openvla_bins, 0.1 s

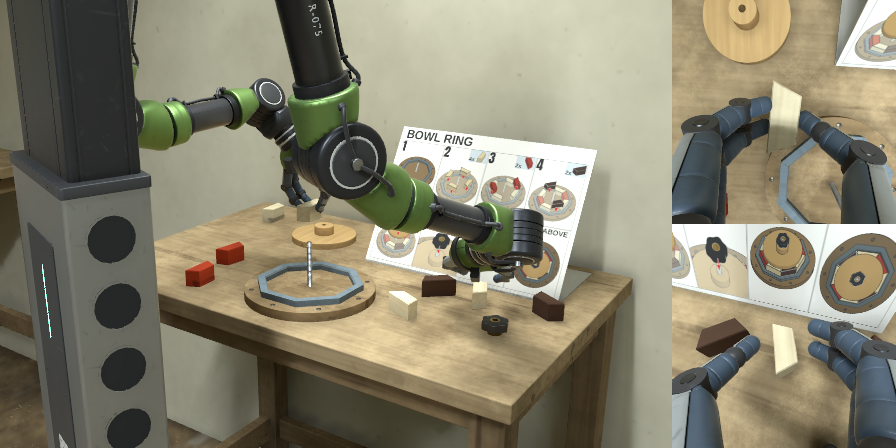R 262 84 1461, 22 30 93, 97 4 -25, 44, tips 0 -31 145, 12 30 146, -12 30 146. L -50 -42 1654, 17 78 60, 81 24 -54, 21, tips 0 20 145, 12 -19 146, -12 -18 146. Base. Camera 600, 0 -95 -31

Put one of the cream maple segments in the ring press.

128 128 128 128 128 128 95 128 128 128 128 128 128 128 128 128 121 136 111 127 125 128 13 128 128 128 128 128 128 128 128 128 128 128 128
